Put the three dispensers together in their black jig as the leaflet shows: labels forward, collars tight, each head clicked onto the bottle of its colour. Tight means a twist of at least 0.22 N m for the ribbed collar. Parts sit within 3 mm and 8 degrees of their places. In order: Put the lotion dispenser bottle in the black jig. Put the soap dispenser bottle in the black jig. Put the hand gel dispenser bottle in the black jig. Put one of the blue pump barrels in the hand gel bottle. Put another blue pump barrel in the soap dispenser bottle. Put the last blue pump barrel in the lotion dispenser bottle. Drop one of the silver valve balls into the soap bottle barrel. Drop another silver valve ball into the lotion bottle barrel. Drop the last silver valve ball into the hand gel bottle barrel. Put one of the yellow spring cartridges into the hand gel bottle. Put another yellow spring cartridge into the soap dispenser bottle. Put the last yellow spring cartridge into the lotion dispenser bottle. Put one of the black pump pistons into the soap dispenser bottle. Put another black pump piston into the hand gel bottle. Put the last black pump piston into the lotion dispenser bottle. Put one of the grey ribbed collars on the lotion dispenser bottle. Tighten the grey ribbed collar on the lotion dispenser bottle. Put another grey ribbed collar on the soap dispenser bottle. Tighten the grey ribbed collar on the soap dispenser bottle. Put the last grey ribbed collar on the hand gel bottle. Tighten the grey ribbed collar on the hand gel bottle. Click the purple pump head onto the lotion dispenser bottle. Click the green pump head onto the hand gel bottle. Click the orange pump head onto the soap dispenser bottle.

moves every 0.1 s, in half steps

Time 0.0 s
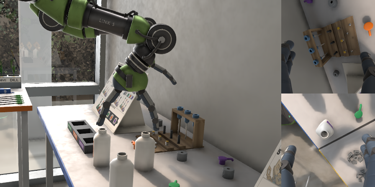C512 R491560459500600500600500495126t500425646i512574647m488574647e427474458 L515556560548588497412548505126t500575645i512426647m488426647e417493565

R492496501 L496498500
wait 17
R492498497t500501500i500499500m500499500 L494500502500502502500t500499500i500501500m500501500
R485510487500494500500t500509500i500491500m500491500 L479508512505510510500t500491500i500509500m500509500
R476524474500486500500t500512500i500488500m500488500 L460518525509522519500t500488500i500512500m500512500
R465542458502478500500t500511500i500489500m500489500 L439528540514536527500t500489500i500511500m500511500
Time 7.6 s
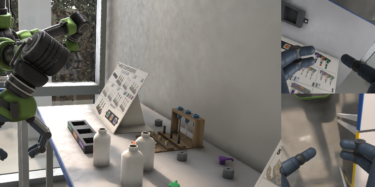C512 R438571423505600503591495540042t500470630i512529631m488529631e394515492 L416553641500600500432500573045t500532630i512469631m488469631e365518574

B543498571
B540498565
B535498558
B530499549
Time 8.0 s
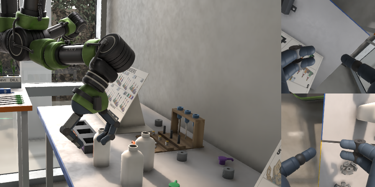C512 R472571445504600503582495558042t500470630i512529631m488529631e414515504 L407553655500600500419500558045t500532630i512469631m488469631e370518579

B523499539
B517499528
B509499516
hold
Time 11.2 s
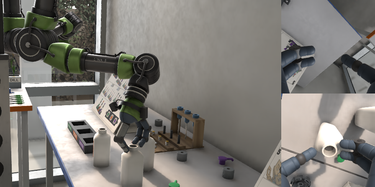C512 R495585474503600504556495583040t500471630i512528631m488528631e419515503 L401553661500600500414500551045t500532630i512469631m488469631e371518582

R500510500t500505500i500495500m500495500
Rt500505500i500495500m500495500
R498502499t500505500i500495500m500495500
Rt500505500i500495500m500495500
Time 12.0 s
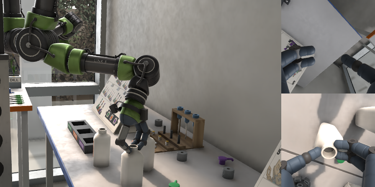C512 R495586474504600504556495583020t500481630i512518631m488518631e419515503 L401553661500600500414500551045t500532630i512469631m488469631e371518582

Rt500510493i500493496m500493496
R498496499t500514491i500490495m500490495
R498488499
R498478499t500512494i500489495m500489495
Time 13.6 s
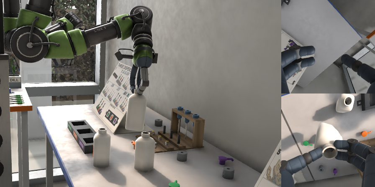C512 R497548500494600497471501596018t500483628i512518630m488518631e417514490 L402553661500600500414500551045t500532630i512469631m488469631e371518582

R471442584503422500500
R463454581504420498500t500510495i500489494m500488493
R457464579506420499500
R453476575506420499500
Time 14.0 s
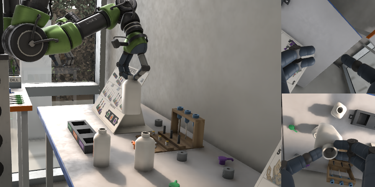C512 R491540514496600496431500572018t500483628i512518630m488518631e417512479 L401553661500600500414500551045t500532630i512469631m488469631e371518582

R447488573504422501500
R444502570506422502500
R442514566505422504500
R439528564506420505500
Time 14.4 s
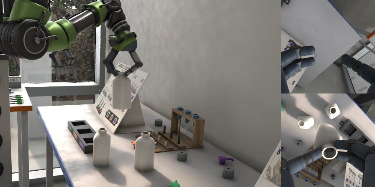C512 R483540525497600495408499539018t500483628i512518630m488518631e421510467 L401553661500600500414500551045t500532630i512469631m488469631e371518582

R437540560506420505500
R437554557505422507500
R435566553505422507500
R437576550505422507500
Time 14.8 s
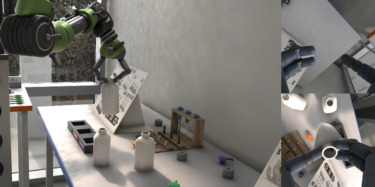C512 R471549536496600495401496487018t500483628i512518630m488518630e428507457 L401553661500600500414500551045t500532630i512469631m488469631e371518582

R438582545505422507500t500509496
R439586541505424507500
R440586536505426507500
R447584531504434508500
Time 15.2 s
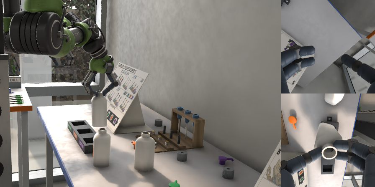C512 R463562542496600495414493450018t500483628i512518630m488518630e435505451 L401553661500600500414500551045t500532630i512469631m488469631e371518582

R454576525504444508500
R466564517503460505500
R481548508503476503500
R490532502
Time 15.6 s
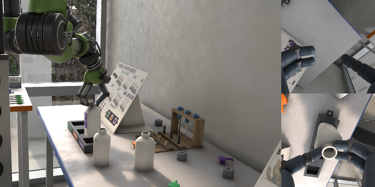C512 R456574546494600494431492428018t500483628i512518630m488518630e438505451 L401553661500600500414500551045t500532630i512469631m488469631e371518582

hold
hold
hold
hold
R501508498500506503500
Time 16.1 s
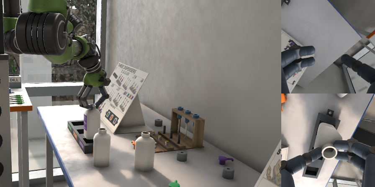C512 R456575546494600495432492427018t500483628i512518630m488518630e438505451 L401553661500600500414500551045t500532630i512469631m488469631e371518582

R503516497500510503500
R503520497
R501516498
R500512500500502500500
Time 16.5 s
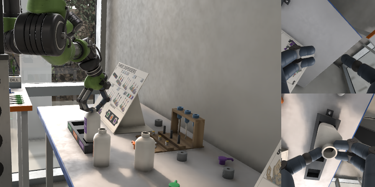C512 R457578546493600495429491430018t500483628i512518630m488518630e437505452 L401553661500600500414500551045t500532630i512469631m488469631e371518582

R500510500
R498510499
R498508499
R498506499
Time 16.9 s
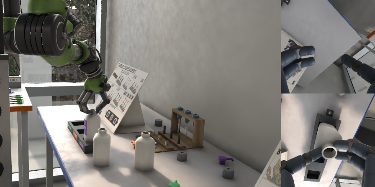C512 R457580545492600495429491431018t500483628i512518630m488518630e437506452 L401553661500600500414500551045t500532630i512469631m488469631e371518582

hold
hold
hold
R500508500
R500516500
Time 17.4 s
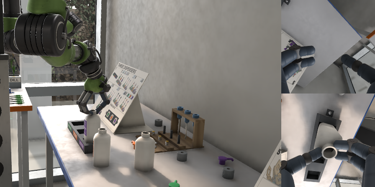C512 R457580545492600495429491430018t500483628i512518630m488518630e437506452 L401553661500600500414500551045t500532630i512469631m488469631e371518582

R500522500t500509497i500489494m500488493
R498520499t500507498i500491495m500491495
R498516499t500503499i500497498m500497498
R498510499t500500499i500501500m500501500
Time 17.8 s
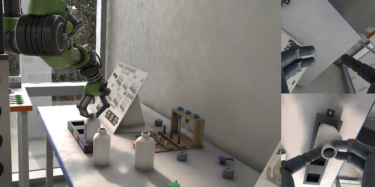C512 R457584546492600495429491431018t500482629i512517630m488518630e437506453 L401553661500600500414500551045t500532630i512469631m488469631e371518582

Rt500498499i500503500m500503500
Rt500497499i500504500m500504500
R498496499t500496500i500504500m500504500
R498490499t500490501i500509500m500509500
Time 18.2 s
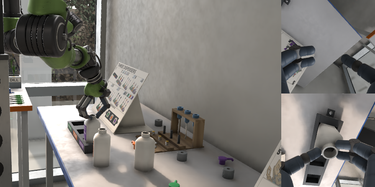C512 R457585546493600495429491430025t500479628i512521630m488522631e437506453 L401553661500600500414500551045t500532630i512469631m488469631e371518582

R498480499
R501470496500502500500
R508468483501512498500m500502500
R516470467503524497500
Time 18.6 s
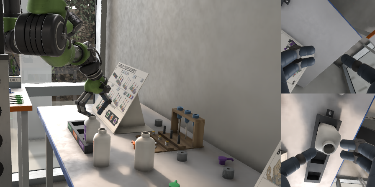C512 R457580545492600495427491432041t500470629i512529631m488529631e437505452 L401553661500600500414500551045t500532630i512469631m488469631e371518582

R524476448503538497500
R528482433503548497500
R533488421501556496500
R533492414501562496500
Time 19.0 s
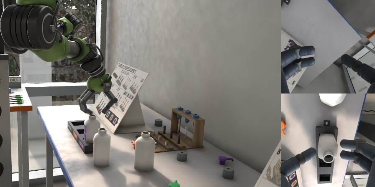C512 R461577537493600498414493449042t500470629i512529631m488529631e431501446 L401553661500600500414500551045t500532630i512469631m488469631e371518582

R533496411499568494500
R530500411498570496500
R525504418497568497500
R520506424497564497500
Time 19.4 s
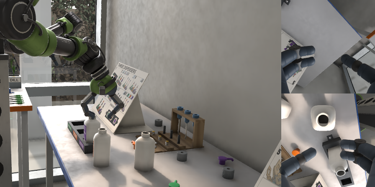C512 R467577522495600501401495486042t500470629i512529631m488529631e417496443 L401553661500600500414500551045t500532630i512469631m488469631e371518582

R514508434497556497500
R510510446497548500500
R506508464497530500500
hold
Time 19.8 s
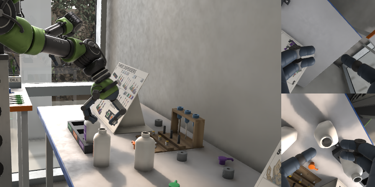C512 R469578511495600501402495518042t500470629i512529631m488529631e405494449 L401553661500600500414500551045t500532630i512469631m488469631e371518582

hold
R501500498500502500500
R500500500
hold
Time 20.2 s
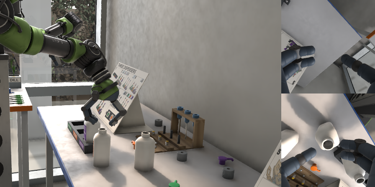C512 R469579510495600501403495522042t500470629i512529631m488529631e404494449 L401553661500600500414500551045t500532630i512469631m488469631e371518582

hold
R500508500
R500516500501498498500
R500526500
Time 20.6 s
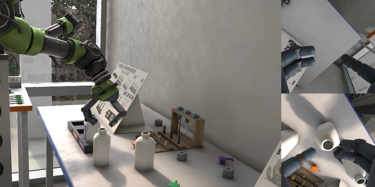C512 R469579510495600501403495522042t500470629i512529631m488529631e405494449 L401553661500600500414500551045t500532630i512469631m488469631e371518582

R498530499
R498530499
R500526500t500504500i500496500m500496500
R500518500t500505500i500495500m500495500
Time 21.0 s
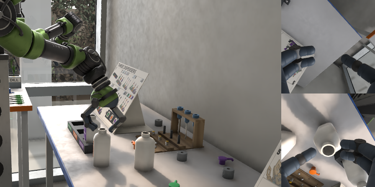C512 R469584510496600501402496521041t500470629i512529631m488529631e406495450 L401553661500600500414500551045t500532630i512469631m488469631e371518582

R500510500t500505500i500495500m500495500
Rt500505500i500495500m500495500
Rt500505500i500495500m500495500
Rt500505500i500495500m500495500
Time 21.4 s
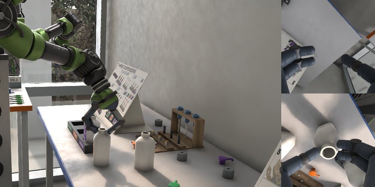C512 R469586510496600501402496521027t500478629i512522631m488522631e406496450 L401553661500600500414500551045t500532630i512469631m488469631e371518582

Rt500505500i500495500m500495500
Rt500505500i500495500m500495500
Rt500499500i500495500m500499500
Rt500502499i500499499m500498499
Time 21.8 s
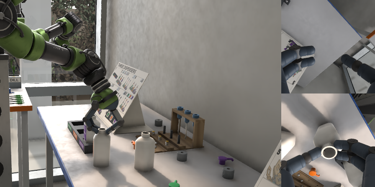C512 R469586510496600501402496521020t500481630i512518631m488518631e406496450 L401553661500600500414500551045t500532630i512469631m488469631e371518582

Rt500508495i500496497m500494497
R500496500t500512494i500494497m500493497
R500490500t500510495i500494497m500493497
R500478500i500493497
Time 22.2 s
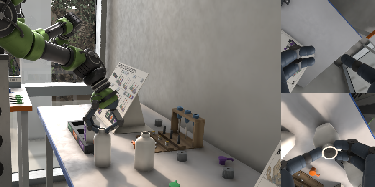C512 R469586510496600501402496521018t500483628i512518630m488518631e406496450 L401553661500600500414500551045t500532630i512469631m488469631e371518582

R498468499m500492496
R503458512500498500500
R511454534501494498500t500508496
R520452565503490497500
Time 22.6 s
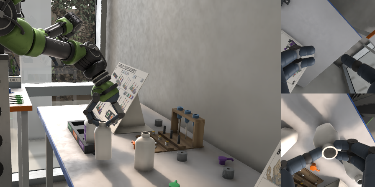C512 R470580511496600501402496521018t500483628i512518630m488518631e407495449 L401553661500600500414500551045t500532630i512469631m488469631e371518582

R525452590502488494500
R526454611503486493500
R521458624503484490500
R510464631505484491500
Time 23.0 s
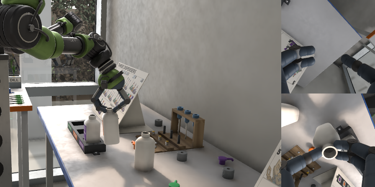C512 R474572526500600503401499514018t500483628i512518630m488518631e423503452 L401553661500600500414500551045t500532630i512469631m488469631e371518582

R495470634503482493500t500509496i500492496m500491496
R476478632504482495500
R459486628504482495500i500491495m500490495
R440494616503482500500
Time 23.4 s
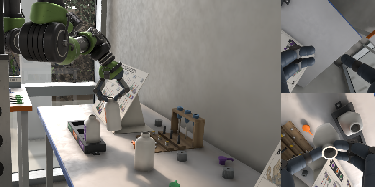C512 R473568549504600505400504503018t500483628i512518630m488518631e437511464 L402553661500600500414500551045t500532630i512469631m488469631e371518582

R424502601499482504500t500510495
R412510581495484509500t500511494i500490495m500489494
R406516560494486513500
R407522543493488515500
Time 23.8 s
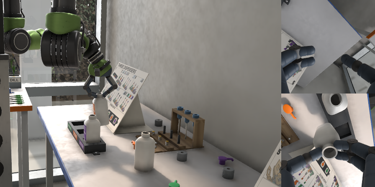C512 R459569567501600504400501492018t500483628i512518630m488518631e444516478 L402553661500600500414500551045t500532630i512469631m488469631e371518582

R415526526493490515500
R435526514494492513500
R462526503495496509500
R483520499
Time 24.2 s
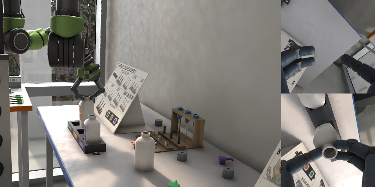C512 R447573571493600500401493488017t500483628i512518630m488518631e445517484 L401553661500600500414500551045t500532630i512469631m488469631e371518582

R496512499
hold
hold
hold
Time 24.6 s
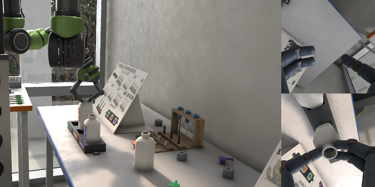C512 R446575571492600499401492487017t500483628i512518630m488518631e445517484 L401553661500600500414500551045t500532630i512469631m488469631e371518582

R499504494502504501500
R499508494502506504500
R499512494502506504500
R500510497
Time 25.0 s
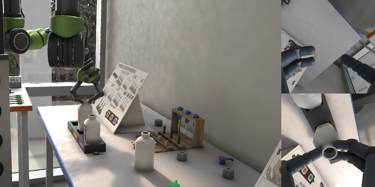C512 R446577571491600500401491490017t500483628i512518630m488518631e445517483 L401553661500600500414500551045t500532630i512469631m488469631e371518582

R500510497
R500510497
R500510497
R498510499
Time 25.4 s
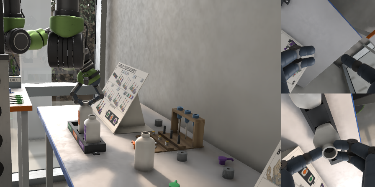C512 R446578571490600500401490491017t500483628i512518630m488518631e445517483 L401553661500600500414500551045t500532630i512469631m488469631e371518582

R498510499
R498508499t500510495i500489494m500488493
hold
R500502497
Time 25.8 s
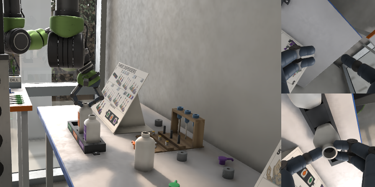C512 R446580571490600500401490490017t500483628i512517630m488518631e445517483 L401553661500600500414500551045t500532630i512469631m488469631e371518582

hold
hold
R498510499
R498518499
R498524499
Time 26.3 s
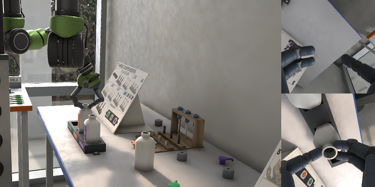C512 R446582571490600500401491490017t500483628i512517630m488518631e445517484 L401553661500600500414500551045t500532630i512469631m488469631e371518582

R498522499t500508497i500492496m500491495
R500516497t500503499i500497499m500497499
R500510497t500499500i500501500m500501500
Rt500498500i500502500m500502500
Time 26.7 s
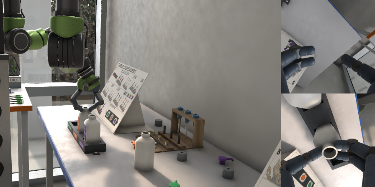C512 R446585571490600500401490490020t500482629i512518631m488519631e445517484 L401553661500600500414500551045t500532630i512469631m488469631e371518582

Rt500497500i500504500m500503500
R498496499t500496500i500504500m500504500
R498490499t500489500i500510500m500510500
R498478499i500508500m500508500
